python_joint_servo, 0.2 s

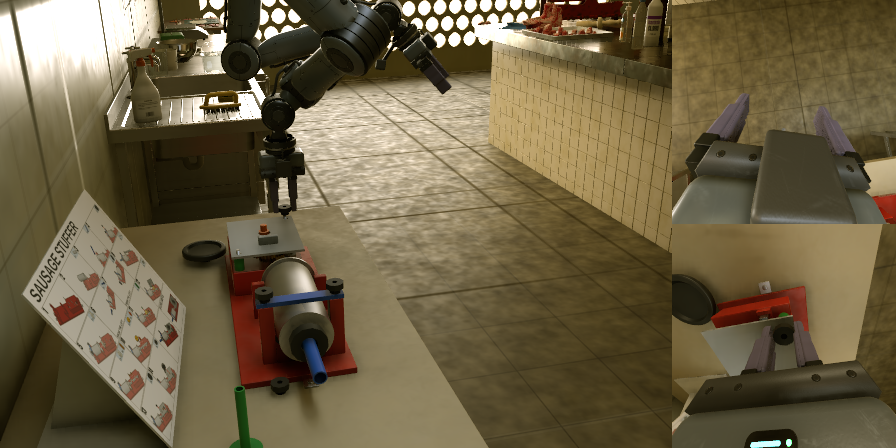R joints 47 -1 -125 97 -62 -47 -94, 101 8 130, 0 0 -100, 97 25 0, 29. L joints -15 7 0 125 -2 -70 3, 466 275 347, 64 6 -77, -3 -99 -10, 94. Torso joints 726. Base. Camera 320 -1405 643, -7 93 -37, 100 6 -4
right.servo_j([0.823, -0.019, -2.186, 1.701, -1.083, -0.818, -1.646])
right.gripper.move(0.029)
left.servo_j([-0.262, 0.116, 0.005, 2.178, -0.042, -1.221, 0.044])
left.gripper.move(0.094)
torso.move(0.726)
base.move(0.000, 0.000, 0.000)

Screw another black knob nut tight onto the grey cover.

right.servo_j([0.819, -0.020, -2.194, 1.688, -1.063, -0.816, -1.662])
right.gripper.move(0.015)
